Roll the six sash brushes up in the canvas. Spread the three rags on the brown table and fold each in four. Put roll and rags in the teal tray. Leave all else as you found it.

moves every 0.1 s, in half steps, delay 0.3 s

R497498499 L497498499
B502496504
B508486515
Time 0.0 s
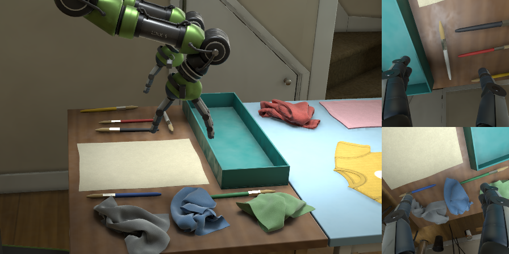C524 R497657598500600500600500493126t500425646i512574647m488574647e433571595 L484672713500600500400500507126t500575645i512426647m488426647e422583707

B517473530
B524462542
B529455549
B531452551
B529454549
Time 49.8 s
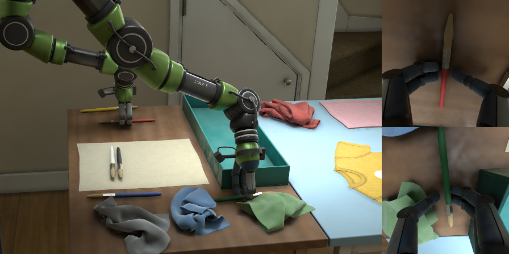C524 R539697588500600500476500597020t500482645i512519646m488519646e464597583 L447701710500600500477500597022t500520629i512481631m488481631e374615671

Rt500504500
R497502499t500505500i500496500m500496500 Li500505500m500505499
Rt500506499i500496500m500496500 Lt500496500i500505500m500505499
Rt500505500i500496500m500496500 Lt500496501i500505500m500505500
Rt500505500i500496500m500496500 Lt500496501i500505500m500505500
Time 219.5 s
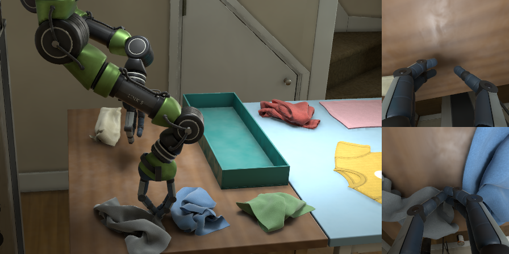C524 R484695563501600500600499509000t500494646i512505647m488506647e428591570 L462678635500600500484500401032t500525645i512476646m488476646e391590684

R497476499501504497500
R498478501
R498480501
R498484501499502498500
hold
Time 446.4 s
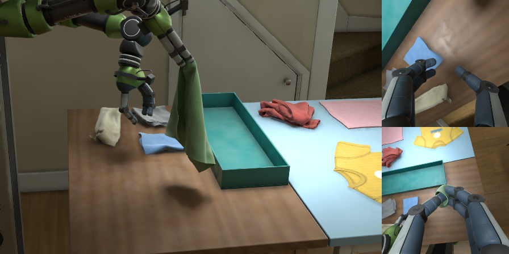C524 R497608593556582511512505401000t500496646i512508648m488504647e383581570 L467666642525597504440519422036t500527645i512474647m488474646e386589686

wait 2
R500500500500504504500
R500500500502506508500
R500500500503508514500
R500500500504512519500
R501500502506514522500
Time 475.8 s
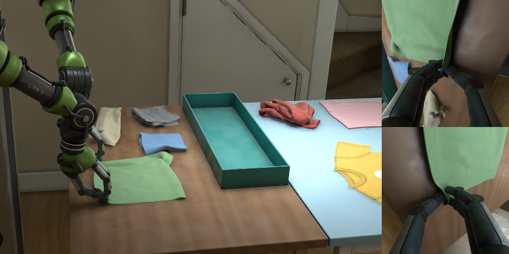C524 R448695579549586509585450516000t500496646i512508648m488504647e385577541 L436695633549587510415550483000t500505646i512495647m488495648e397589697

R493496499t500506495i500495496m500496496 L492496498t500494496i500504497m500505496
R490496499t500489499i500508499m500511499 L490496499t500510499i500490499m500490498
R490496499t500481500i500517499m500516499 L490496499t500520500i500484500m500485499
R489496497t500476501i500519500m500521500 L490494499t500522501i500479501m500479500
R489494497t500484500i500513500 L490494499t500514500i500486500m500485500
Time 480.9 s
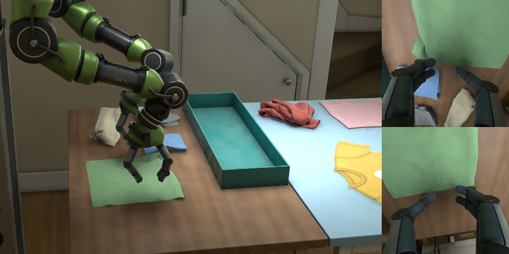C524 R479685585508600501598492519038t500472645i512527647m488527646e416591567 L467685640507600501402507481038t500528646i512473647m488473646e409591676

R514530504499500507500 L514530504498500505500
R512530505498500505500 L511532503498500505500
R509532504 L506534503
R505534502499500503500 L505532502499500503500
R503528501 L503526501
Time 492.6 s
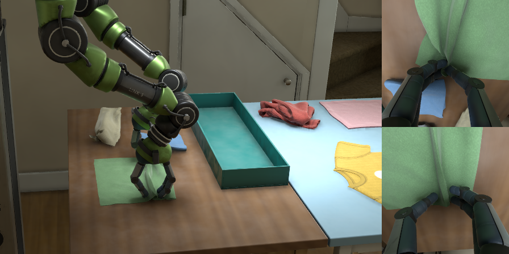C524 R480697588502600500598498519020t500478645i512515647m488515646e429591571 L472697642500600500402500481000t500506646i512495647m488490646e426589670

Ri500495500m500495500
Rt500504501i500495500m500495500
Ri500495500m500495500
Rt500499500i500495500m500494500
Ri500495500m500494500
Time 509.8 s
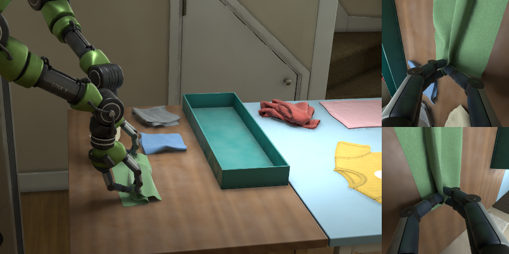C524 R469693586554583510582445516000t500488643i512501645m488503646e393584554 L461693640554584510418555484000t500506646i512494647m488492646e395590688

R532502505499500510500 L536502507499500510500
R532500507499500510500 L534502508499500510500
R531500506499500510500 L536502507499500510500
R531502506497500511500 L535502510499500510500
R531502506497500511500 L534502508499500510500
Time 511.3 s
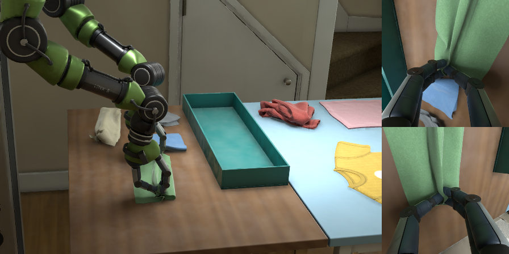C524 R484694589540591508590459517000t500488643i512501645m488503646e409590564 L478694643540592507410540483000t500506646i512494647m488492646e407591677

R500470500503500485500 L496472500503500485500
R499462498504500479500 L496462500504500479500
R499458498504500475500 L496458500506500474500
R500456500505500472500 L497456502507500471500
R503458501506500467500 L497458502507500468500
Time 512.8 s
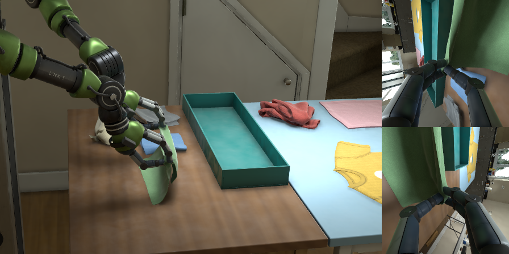C524 R488671589586549516548413509000t500488643i512501646m488503646e386580549 L480671644585550517451587491000t500506646i512494647m488492646e391589694

R503478501506500474500 L503480505505500472500
R500488500505500484500 L500488504
hold
hold
hold
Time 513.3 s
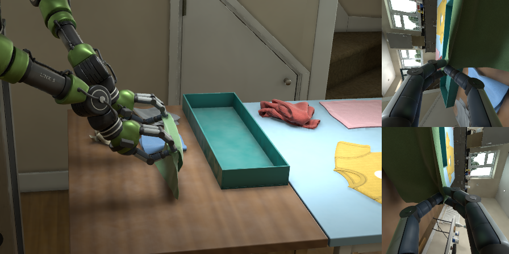C524 R490665589595527518526404505000t500488643i512501646m488503646e386579544 L482665644595527518474596495000t500506646i512494647m488492646e393589696

hold
hold
hold
hold
hold
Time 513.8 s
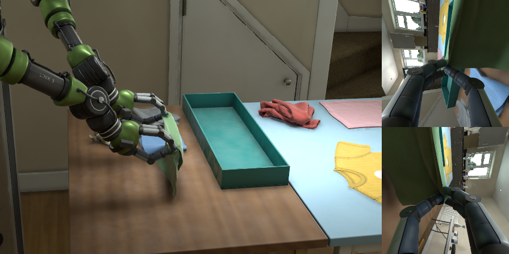C524 R490665589595525518525403505000t500488643i512501646m488503646e386579544 L481665644595526518474596495000t500506646i512494647m488492646e393589696

hold
hold
hold
hold
hold
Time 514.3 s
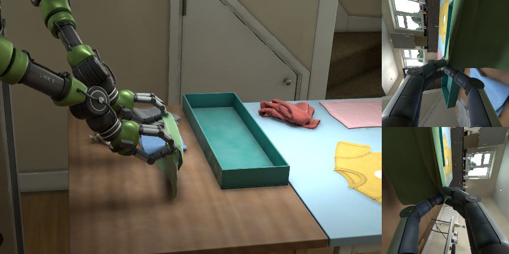C524 R490665589595525518525403505000t500488643i512501646m488503646e386579544 L482665644595526518474596495000t500506646i512494647m488492646e393589696

hold
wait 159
R495492496498500505500 L493492504498500505500
R488484495496500514500 L487482501497500511500
R475476493497500523500 L476472498495498519500
R462472494496500530500 L466466496494498526500
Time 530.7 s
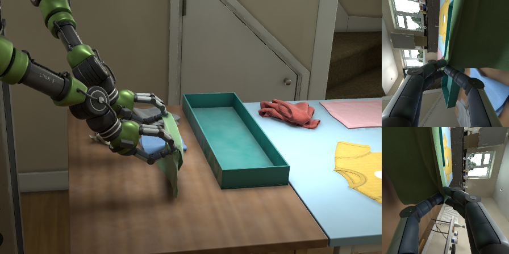C524 R490665589595526518525403505000t500488643i512501646m488503646e386579544 L481665644595526518474596495000t500506646i512494647m488492646e393589697

R454472492496500530500 L458468494493498529500
R449476492496500530500 L450472494492498527500
R448482490497502527500 L448478490491498526500
R448488490498502524500 L447482491492498523500
R448490490497502523500 L447486491492498523500
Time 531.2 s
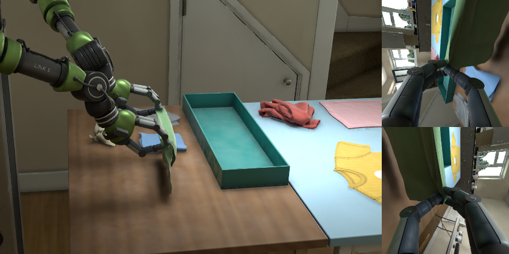C524 R483660588589543517542410507000t500488643i512501646m488503646e379574540 L475659642589543518458590490000t500506646i512494647m488492646e390587702

R447492491498500522500 L447488491491496521500
R446494489498502522500 L446490494491496521500
R446496489498502522500 L445492492493496520500
R447496488497502520500 L445494492492498518500
R447498488499502519500 L445496492494496517500
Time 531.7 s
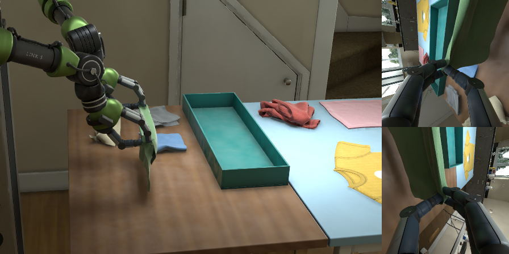C524 R472658586580559515558419508000t500488643i512501646m488503646e378569533 L463656640580558516444581484000t500506646i512494647m488492646e389585707

R447498488499502519500 L447498491494496517500
R447500488499502519500 L447498491494496517500
R446500489498502517500 L445498492492496518500
R447500491500502516500 L445498492492496518500
R446500489500502516500 L445500492494496517500
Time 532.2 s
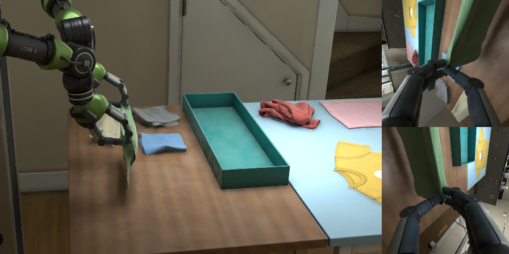C524 R460658583570570513570429508000t500488643i512501646m488503646e380565523 L451655638570570514434572478000t500506646i512494647m488492646e391584711

R450500489500502516500 L447500491493496516500
R457500492499502514500 L455500493493498513500
R466502492500502512500 L465500495494498510500
R478502494 L478500498
hold
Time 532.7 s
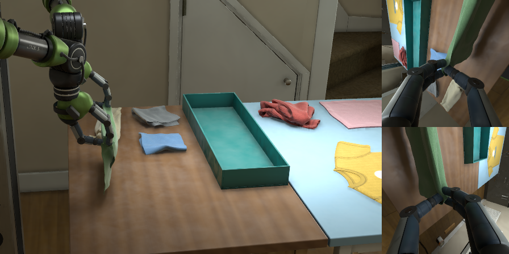C524 R449658581561578512578438507000t500488643i512501646m488503646e401562506 L439655635561578512426562472000t500505646i512494647m488492646e394583714

hold
hold
hold
hold
hold
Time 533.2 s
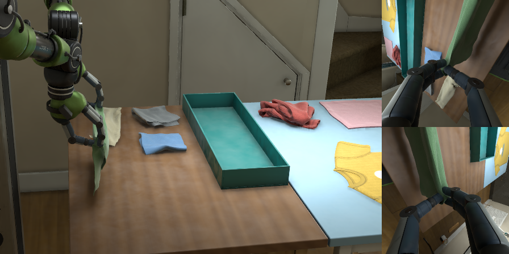C524 R445658581558580512580441506000t500488643i512501646m488503646e409561503 L436655634558581511424559471000t500505646i512494647m488492646e395583715

hold
hold
hold
hold
hold
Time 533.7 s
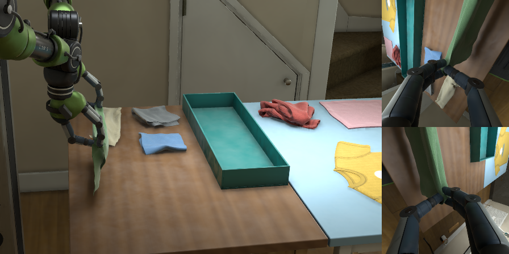C524 R445658581558581512580441506000t500488643i512501646m488503646e409561502 L436655634558581511424558471000t500505646i512494647m488492646e395583715

hold
hold
hold
hold
hold
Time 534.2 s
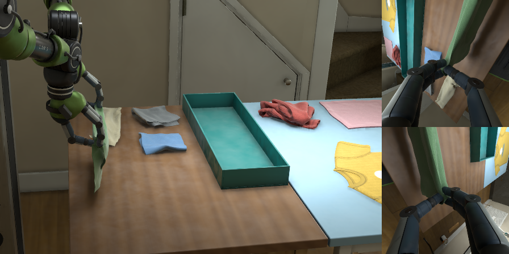C524 R445658581558581512580441506000t500488643i512501646m488503646e409561502 L436655634558581511424559471000t500505646i512494647m488492646e395583715

hold
hold
hold
hold
hold
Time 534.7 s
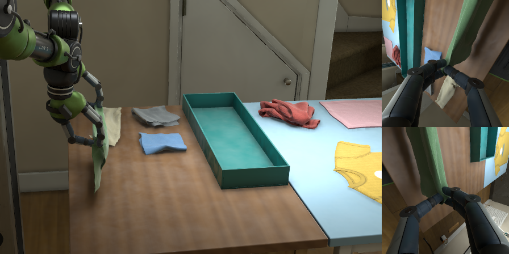C524 R445658581558581512580441506000t500488643i512501646m488503646e409561502 L436655634558581511424558471000t500505646i512494647m488492646e395583715

hold
hold
hold
hold
hold
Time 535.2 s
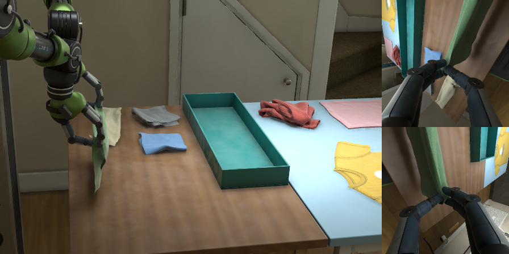C524 R445658581558581512580441506000t500488643i512501646m488503646e409561502 L436655634558581511424558471000t500505646i512494647m488492646e395583715

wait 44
R500506500 L499508503
R503514501499500498500 L502516503501500497500
R507522501499498494500 L509526504502500495500
R513528502500498491500 L514532504504502491500
R520532503500498488500 L522534506505502488500
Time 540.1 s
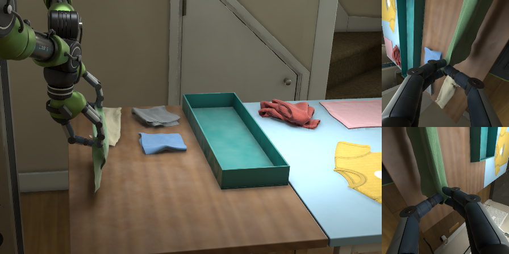C524 R445659581558580511580441506000t500488643i512501646m488503646e409562503 L436656634558581511424559471000t500505646i512494647m488492646e395583715

R523532503500498488500 L525534507505504488500
R523530503501498486500 L526532509505504488500
R523528503501498486500 L525532507505504488500
R525528504499498487500 L527530508507504487500
R527528503499498487500 L529530507507504487500
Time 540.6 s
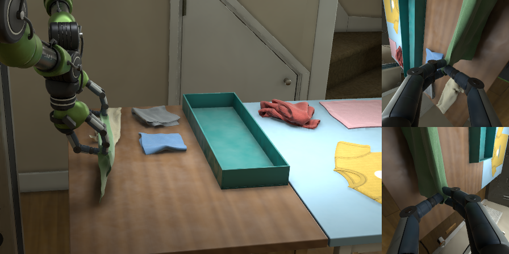C524 R449665581564576512576435507000t500488643i512501646m488503646e413565506 L441663635564576513428565474000t500505646i512494647m488492646e395585712

R527528503499498487500 L530530508507502487500
R528526505501498486500 L530530508505502488500
R528526505501498486500 L530530508505502488500
R528526505499498487500 L530530508505504488500
R527526503500498488500 L530528508507504487500
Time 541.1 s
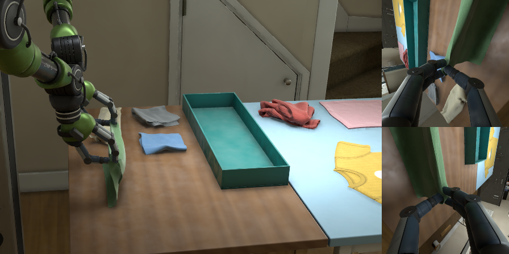C524 R455672583571569513568427508000t500488643i512501646m488503646e408569511 L447670637571569515434573479000t500505646i512494647m488492646e395586708

R527526503500498488500 L530528508507504487500
R527526503500498488500 L530528508505502488500
R528526505499498487500 L530528508505502488500
R528528505499498487500 L530528508505502488500
R528528505500498488500 L531530510505504488500
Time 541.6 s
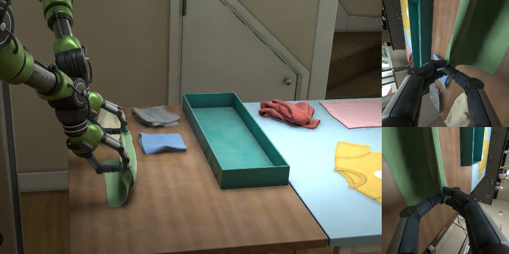C524 R462677584578561515561421509000t500488643i512501646m488503646e400573520 L454676638578561516441579484000t500505646i512494647m488492646e396588703

R527528503500498488500 L530530508506504490500
R527526503500498488500 L530528508506502490500
R521522504501498490500 L525524507504502491500
R514516501501500493500 L519518505
R507512501 L509514504
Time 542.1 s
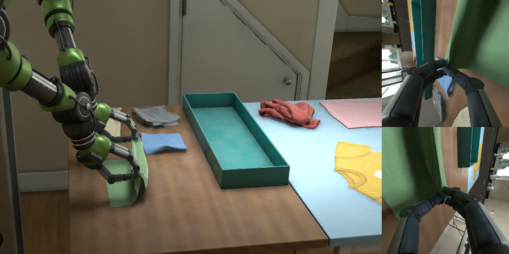C524 R469683585583553516553415509000t500488643i512501646m488503646e396577530 L462683639583554516448584489000t500505646i512494647m488492646e397589697

R502512499499500503500 L502512503499500503500
R496514497498500508500 L494514501499500507500
R491516496498500513500 L489516501498500513500
R486516496497500515500 L488518502497500515500
R485516497495500516500 L488518502495500516500
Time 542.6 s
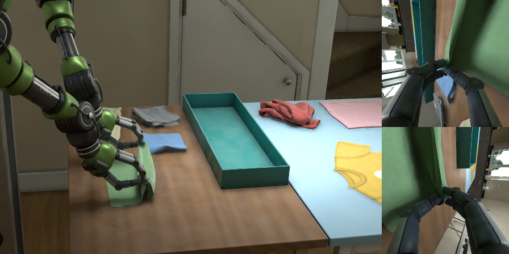C524 R472687586585551516550414510000t500488643i512501646m488503646e395579535 L465686640584551516450586490000t500505646i512494647m488492646e397590694

R485516497496500518500 L487516501496500518500
R485516497496500518500 L486514499496500518500
R486514496498500517500 L487512501497500515500
R487510498498498513500 L489510501498500513500
L492506502
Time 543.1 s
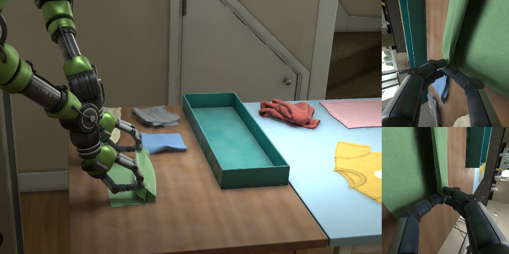C524 R469691585578561515560421512000t500488643i512501646m488503646e392580540 L463690639578561515440579488000t500505646i512494647m488492646e396590693

hold
hold
hold
hold
hold
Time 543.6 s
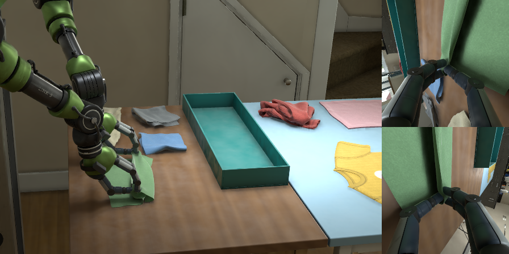C524 R467692585574566514565425513000t500488643i512501646m488503646e390580543 L461692639573567514434574487000t500505646i512494647m488492646e396590693

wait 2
R495498498m500492496 L495498503i500511495
R492494498t500504499i500500499m500499498 L492496502t500494496i500505497m500503498
R491492496t500495501i500512501m500511500 L489494501t500508499i500492499m500493500
R491492496t500489502i500520501m500519501 L491492500t500517500i500484500m500486501
R490492499t500488502i500520500m500518501 L490492499t500519501i500483500m500485501
R491492500i500513500 L492492498t500512501i500489501m500491501
R491492500500500500500 L492492498i500496500
R493494499t500499500i500501500 L492492498i500499500
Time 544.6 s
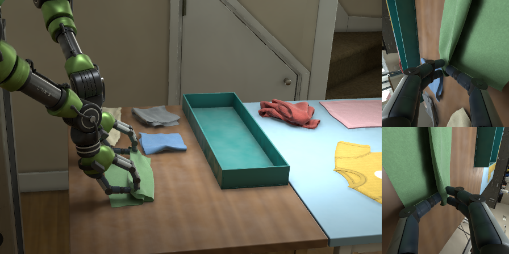C524 R466691584573566514565425513017t500481645i512514647m488515646e390579540 L459691639573567514434574487016t500516645i512484647m488483646e396590694

hold
R497498499
hold
hold
hold
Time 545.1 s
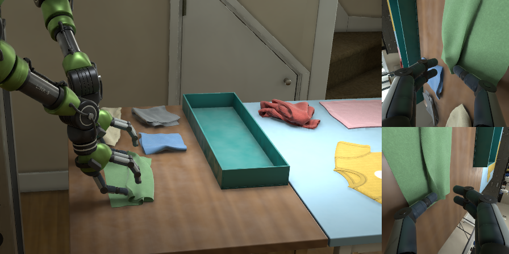C524 R464690584573566514565425513030t500476645i512523646m488523646e391578537 L458689639573567514434574487030t500524646i512477647m488477647e396589695

hold
R497490499500500504500t500508500i500492500m500492500 L498492501500500504500t500491500i500509500m500509500
R496480500498500508500t500501500i500499500m500499500 L497482499499500510500t500497499i500502499m500502499
R497468499496500518500t500506498i500496499m500496499 L497468499496500518500t500493498i500505499m500506499
R503460501494500526500t500505500i500495500m500495500 L502460499494500526500t500495500i500505500m500505500
R510460501494502533500t500504500i500496500m500496500 L510460501493500532500t500497501i500504501m500504501
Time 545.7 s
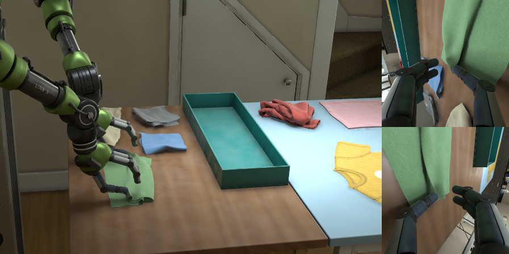C524 R464688584572568514567427513023t500480645i512519646m488520647e389578538 L457688639571569514433573487021t500519646i512482647m488482647e395589696

R515466503493500536500t500503501i500496501m500496501 L517466502493500536500t500497501i500504500m500504500
R523474503493500536500t500503500i500496500m500496500 L524474502493500536500t500497499m500503499
R527482503494500538500t500504499i500497499m500497499 L530482499493500536500t500492497i500507498m500507498
R530490504494500538500t500502500i500498500m500497500 L532490500493500536500t500498499i500502499m500501499
R531498503492500539500t500503499i500497499m500497499 L532496500494500538500t500496499i500504499m500503499
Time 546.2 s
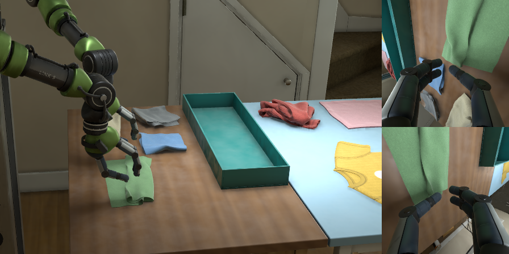C524 R465681584554584510582445516013t500485645i512514647m488515647e384579550 L459681639553584510417554484010t500514645i512486646m488487646e390589693

R532504505491500537500t500500501i500499501m500499501 L533502502494498538500t500503502i500498501m500498501
R533510506491500537500t500503499i500498499m500498499 L533510502494498538500
R532518505491500537500t500499501i500501501m500500501 L533518502493500536500i500498501
R532524505493500536500i500501500 L533524502495500535500
R525524504494500531500 L528524500496500530500
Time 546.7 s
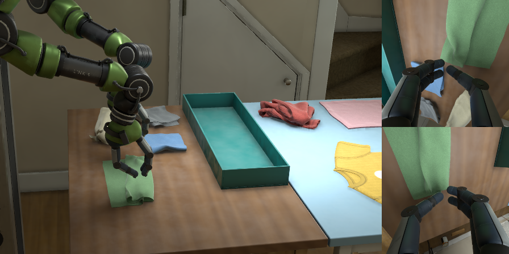C524 R471681585530595506593469518007t500488645i512511646m488512646e395586559 L465680639529596505406529482005t500511645i512489646m488489646e396591684

R518520504497500523500 L519522501497500523500
R508512502496500514500
L501504502
hold
L498500501500500500500
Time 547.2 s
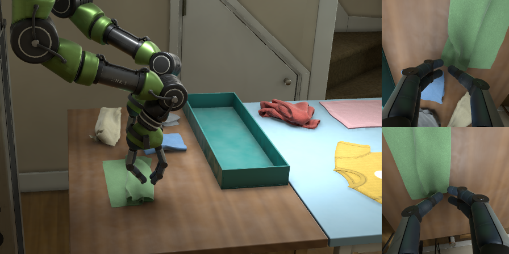C524 R477686586506600501598494519008t500487646i512512646m488512647e416591567 L471686639505600501402506481008t500513646i512488646m488488646e414591674

hold
hold
R500506500 L499504498
R500512500 L497510499
R498518501 L495520498499500503500
